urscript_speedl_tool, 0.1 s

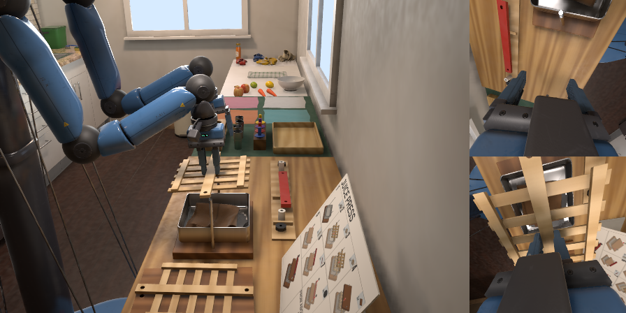R -78 483 1040, 7 100 0, 100 -7 -7, 25. L -70 481 1310, 19 98 -1, -98 19 3, 84. Base. Camera 709, -1 40 92, 100 3 0

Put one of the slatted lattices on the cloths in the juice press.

speedl(in_tool([0.079, 0.004, 0.019, 0.16, 0.01, -0.09]), a=5) # right
rq_move(255) # right
speedl(in_tool([0.000, 0.000, 0.000, 0.00, 0.00, 0.00]), a=5) # left
rq_move(27) # left
set_base([0.000, 0.000, 0.00])
